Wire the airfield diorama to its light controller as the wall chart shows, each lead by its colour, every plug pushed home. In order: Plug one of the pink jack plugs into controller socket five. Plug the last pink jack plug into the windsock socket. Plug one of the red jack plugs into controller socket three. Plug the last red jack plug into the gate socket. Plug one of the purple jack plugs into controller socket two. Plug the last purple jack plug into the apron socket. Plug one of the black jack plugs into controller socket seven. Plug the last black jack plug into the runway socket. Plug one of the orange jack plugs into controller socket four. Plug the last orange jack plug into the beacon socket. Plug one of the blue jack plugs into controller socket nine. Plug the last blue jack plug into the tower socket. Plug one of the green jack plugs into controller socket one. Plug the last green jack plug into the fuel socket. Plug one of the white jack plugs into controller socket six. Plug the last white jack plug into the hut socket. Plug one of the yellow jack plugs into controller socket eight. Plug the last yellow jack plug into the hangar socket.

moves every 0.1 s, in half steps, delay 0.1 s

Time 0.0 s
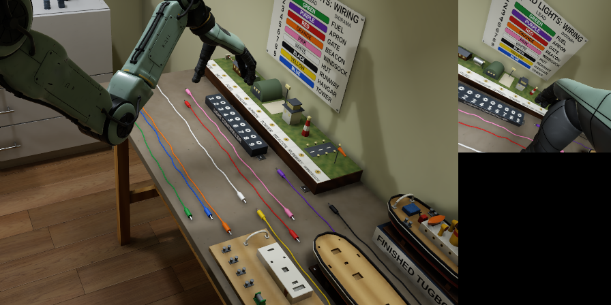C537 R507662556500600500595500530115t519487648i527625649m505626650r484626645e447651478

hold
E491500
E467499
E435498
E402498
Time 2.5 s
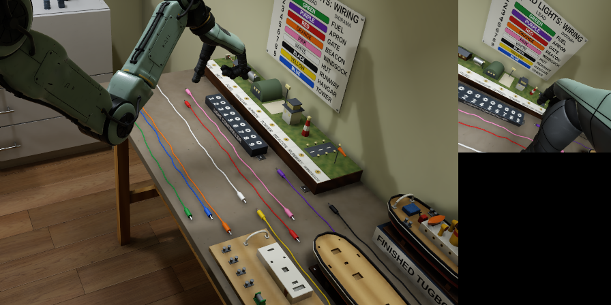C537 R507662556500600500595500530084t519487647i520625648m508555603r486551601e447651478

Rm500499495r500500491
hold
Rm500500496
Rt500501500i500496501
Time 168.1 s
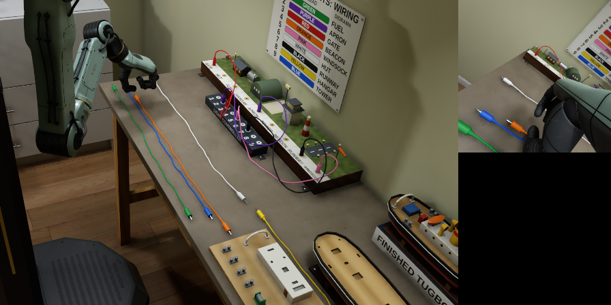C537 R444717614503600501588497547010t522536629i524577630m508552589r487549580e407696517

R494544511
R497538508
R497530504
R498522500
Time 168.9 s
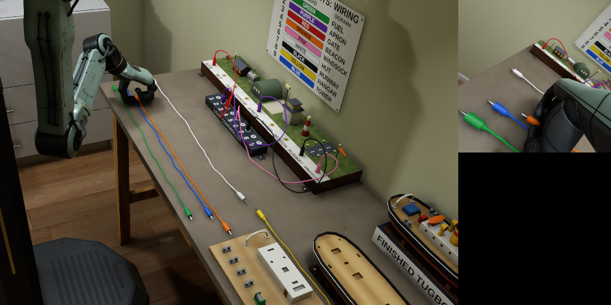C537 R442727617502600502589497546009t522537627i524577630m508552589r487549580e407696516

hold
R500506498500500498500t500500502i500498500
Rt500504501i500495500
hold
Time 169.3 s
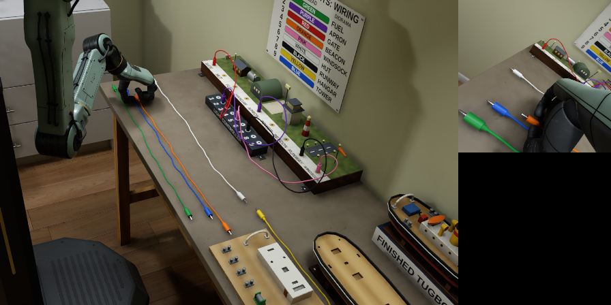C537 R442727617503600502588497546008t522537628i524577630m508552589r487549580e407696515

Rt500498501i501495500
R504506501i501495500
Ri500495500
Ri500495500
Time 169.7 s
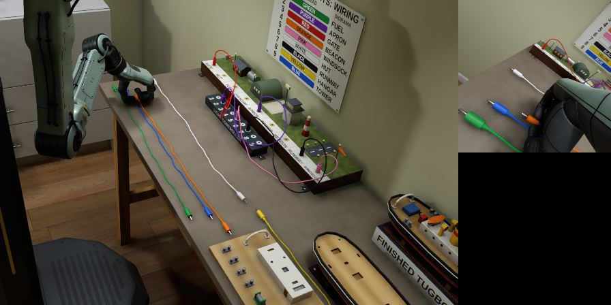C537 R442727617503600502588496546005t522537627i525570631m508552589r487549580e407696515

Ri500495500
Ri501495500
Ri501495500
Ri500499500
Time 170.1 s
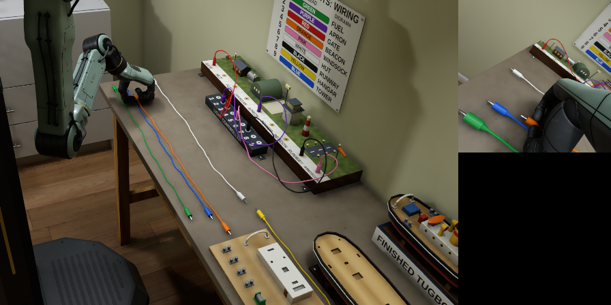C537 R443727617503600502588496546002t522537627i525564631m508552589r487549580e407696515

Rt501506499i501494496m500500499r500500498
Rt501513496i502488492m500500496r500500496
Rt502518493i503484489
R502504500t502517493m500500496r500500496
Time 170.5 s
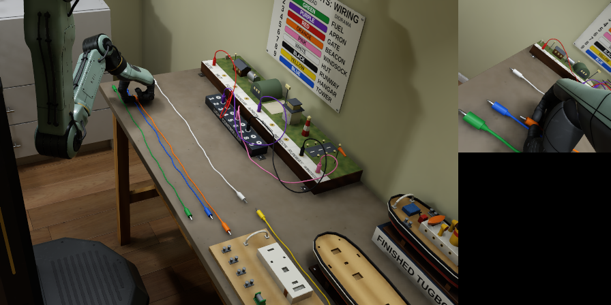C537 R442727616503600502588496546000t522539627i526563630m508552587r487549577e407696515

R502500500t502517493i502483489m500500496r500500497
R502494500t502517493m500500496r500500497
R502482500t502518492m500500496r500500497
R502468500i503482488m500500496r500501497
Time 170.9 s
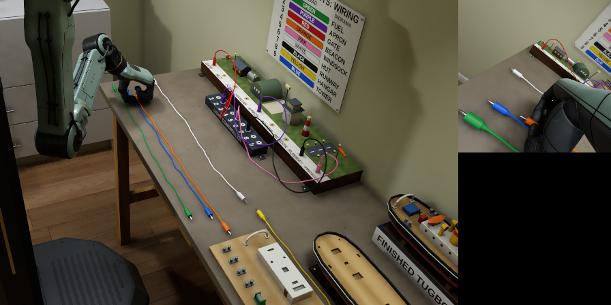C537 R442727616503600502588496546000t522539628i526563631m508552582r487549574e407696515

R504448499498500500500
R511430498494500497500m500500497r500501497
R525414496489500494500
R540404492481500491500t503518491m500501498r500501497
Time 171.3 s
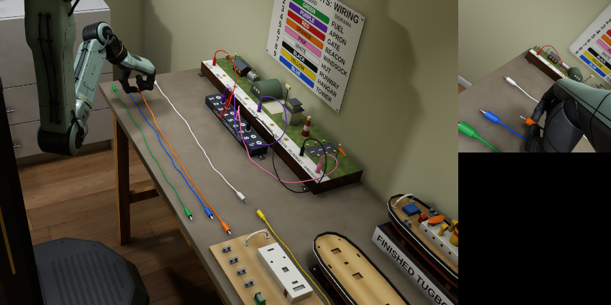C537 R444716616504600500588496546000t522540628i525563631m508552578r487550570e408696520

R557404489474502486500
R571414486468502483500
R588430480465502480500
R601448478463502478500
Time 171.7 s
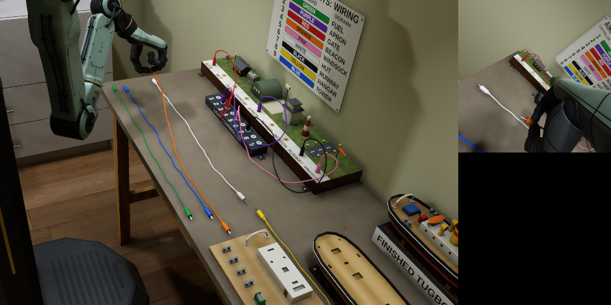C537 R456695613514598483588495547000t522540628i525563631m508553576r487551568e411696540

R607466477462502475500
R609478476460502475500
R612488474460502475500
R614496474460502475500
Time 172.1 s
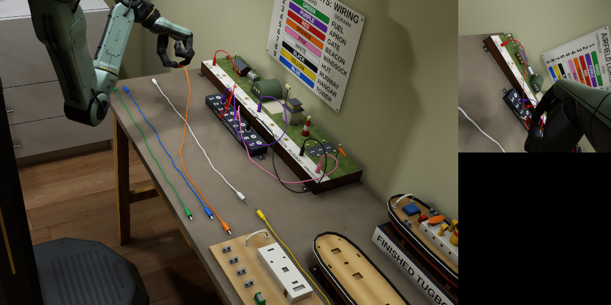C537 R480686606529585456588494547000t522540628i525563631m508553576r487551568e417693553

R614506474462502475500
R614514474462502473500
R611526476464502474500
R603542479467500476500
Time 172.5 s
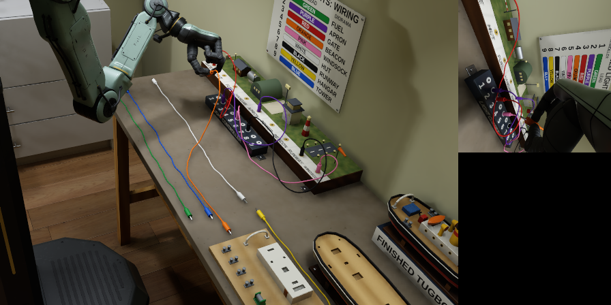C537 R506686600540563433588493546000t522540628i525563631m508553576r487551568e422692556

R576564482474500484500
R546580489486498489500
R521574495493498493500
R507560497
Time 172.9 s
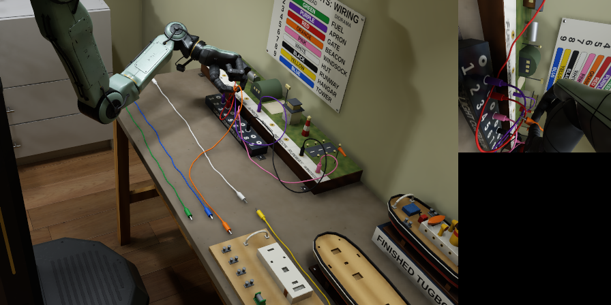C537 R523698595545544422588492546000t522540628i525563631m508553576r487551568e425692554

R502546500
R500532500
R500516500
hold
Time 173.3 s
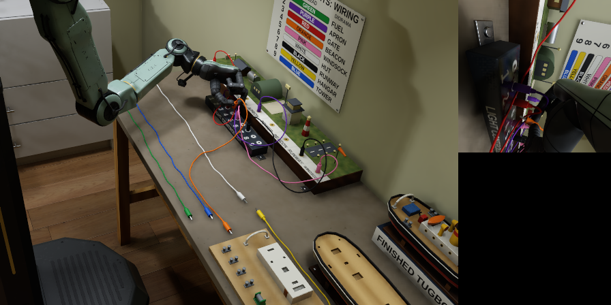C537 R524709595546542422588491547000t522540628i525563631m508553576r487551568e424693553

hold
hold
R504504501501498504500
R506506501501498506500
R506508499501498504500
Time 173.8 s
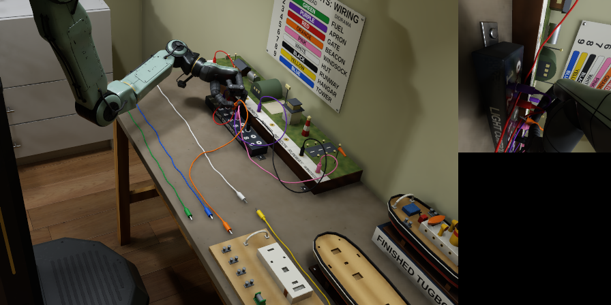C537 R524710595546543422588492547000t522540628i525563631m508553576r487551568e424693553

R502510498
R500510500
R500508502
R500506502
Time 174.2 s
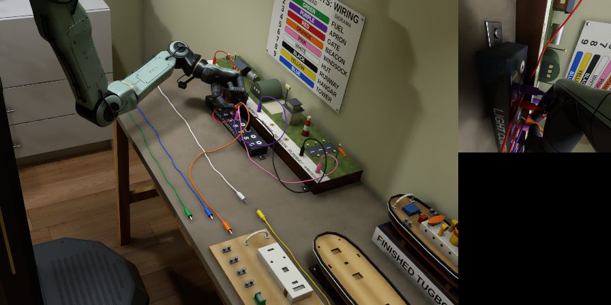C537 R525712595546544423587493548000t522540628i525563631m508553576r487551568e425693552

R500506500
R498504500
R494504501
R491506503500500502500
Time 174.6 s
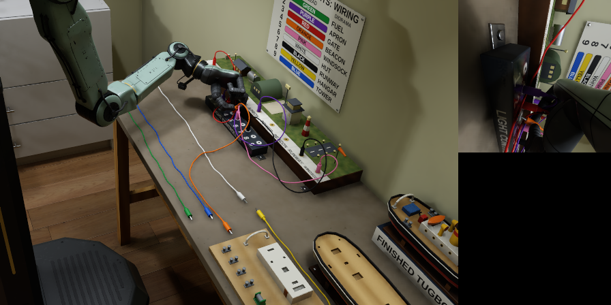C537 R525712596546545423587493548000t522540628i525563631m508553576r487551568e424693552

R493506505502500502500
R495506507504500503500
R496508510505500505500t503519491i504481486m500501499r500501500
R496508513505500505500
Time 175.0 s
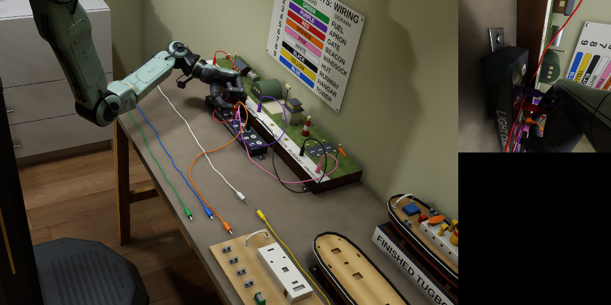C537 R524712596545547424588493548000t521540628i525563632m508553576r487551568e425692553

R494506513505498505500
R492506513505498505500
R492506509506500503500
hold
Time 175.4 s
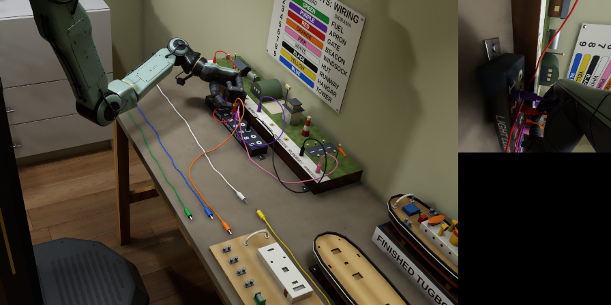C537 R523713598544551426588494548000t520540629i525563632m508554576r487552567e425692553

hold
hold
hold
R497508504502498502500
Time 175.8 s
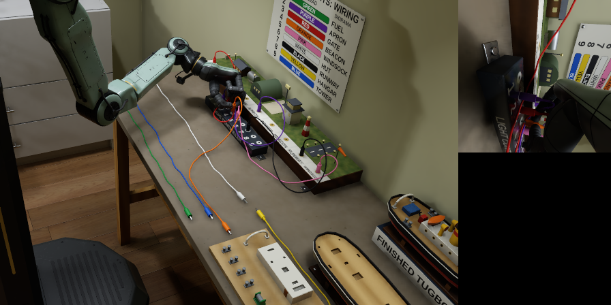C537 R523713598544552427588493548000t520540629i525563632m508554576r487552567e425692553

R497510504507498505500
R497512504511500508500
R497512504513500506500
R496514501509498506500
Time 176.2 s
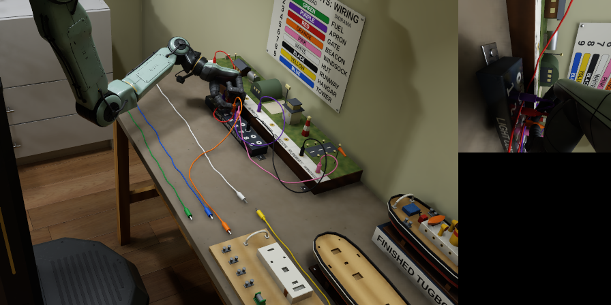C537 R523714599542557430588493548000t519540629i525563632m508554576r487552567e425693552

R496514499
R496514497
R499516496
R501518496
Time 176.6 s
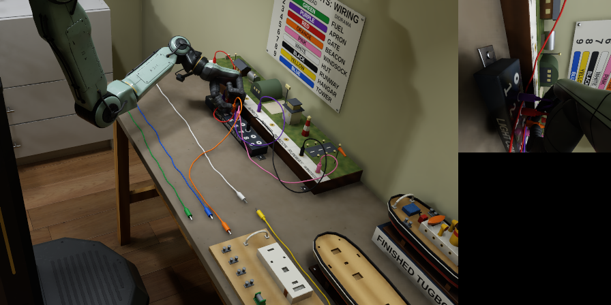C537 R523714599542560432587493548000t519540628i525563632m508554576r487552567e424693551

R500518500
R500520502
R497522504
hold
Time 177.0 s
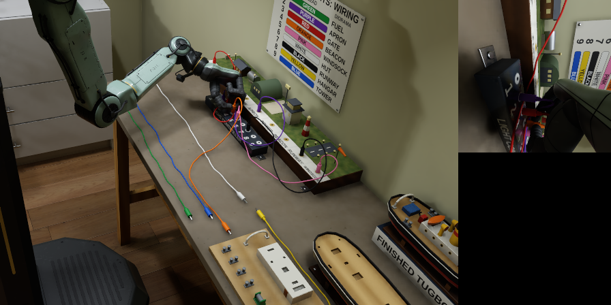C537 R523715599542560432587493548000t518541628i525563632m508555575r487552567e424693552

R498518502500500502500
hold
hold
hold
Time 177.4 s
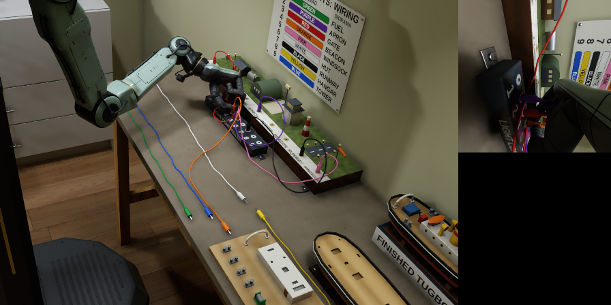C537 R523715599542561432588493548000t518541628i525563632m508555575r487552567e425693552

R498506500t506517492i504482487m500499501r500500501
R498496500t506509496i502494493m500499506r500498505
R498494502t504500500i499508498m500500509r500497508
R498492502t503497501i498512499m500499512r500499507
